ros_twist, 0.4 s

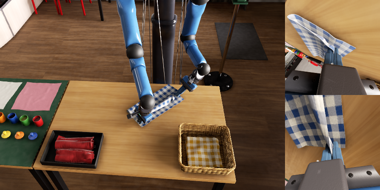R 580 -42 27, -19 -23 -95, 61 73 -30, 6. L 341 151 33, 32 -61 -72, 60 72 -34, 2. Base. Camera 1448 169 1156, -68 -15 -72, -18 98 -3

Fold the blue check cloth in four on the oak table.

right_twist: {linear: {x: 0.022, y: -0.018, z: 0.001}, angular: {x: 0.00, y: 0.00, z: 0.00}}
right_gripper: {position: 0.031}
left_twist: {linear: {x: 0.026, y: -0.012, z: 0.001}, angular: {x: 0.00, y: 0.00, z: 0.00}}
left_gripper: {position: 0.012}
cmd_vel: {linear: {x: 0.000, y: 0.000}, angular: {z: 0.000}}
